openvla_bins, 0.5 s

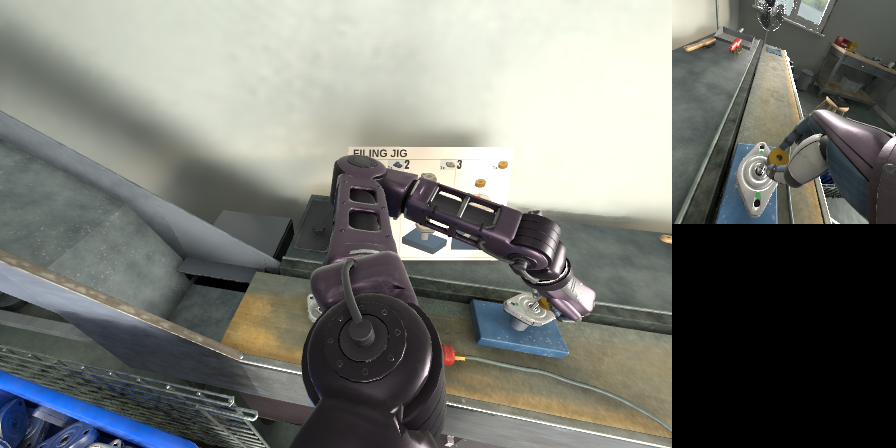R 392 140 492, 19 50 84, 83 38 -42, 13, tips 14 21 105, 12 56 105, 5 38 53, -9 36 47, -18 35 43. Base. Head -72 42. Camera 577, 0 -74 -67

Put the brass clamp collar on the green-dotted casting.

128 126 133 128 128 128 0 128 128 128 128 128 128 128 128 128 128 128 128 128 128 128 128 128 128 128 128
